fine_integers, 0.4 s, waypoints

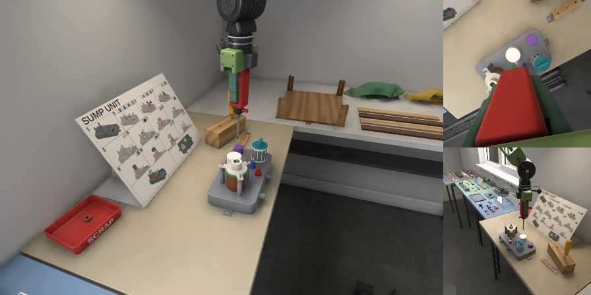R 813 -74 270, 1 0 -100, 8 -100 0, 41. Camera 387 480 546, 56 -63 -53, -75 -66 -2
81265,-7401,27016,-31385,-1233,-83,4139

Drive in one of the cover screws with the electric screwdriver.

74730,-3115,27149,-31358,-1243,-3,3161
